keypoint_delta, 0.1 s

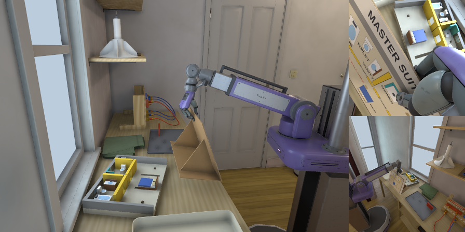R 106 339 1042, 45 88 15, -74 47 -49, 0, tips 15 41 122, 20 58 122, 4 51 124, -12 50 119, -27 55 107. Base. Camera 1471, 0 30 95, 100 -1 0

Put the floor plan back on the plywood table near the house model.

R500499500500501500500501500t496511495i501496498m501492496r500500500l500500500 B500500500
